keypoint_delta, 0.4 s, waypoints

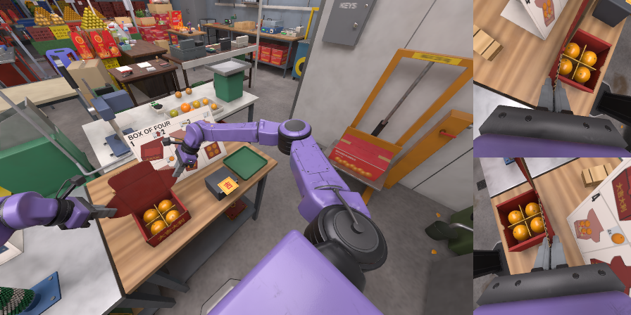R -255 524 412, -53 79 -30, -49 0 87, 6. L -433 517 240, 26 87 41, 85 0 -52, 6. Base. Head -38 46. Camera 1480, 0 72 69, 100 0 0

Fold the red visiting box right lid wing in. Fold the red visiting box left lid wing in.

R514500459476500548493500542 L531500488463500522469500504
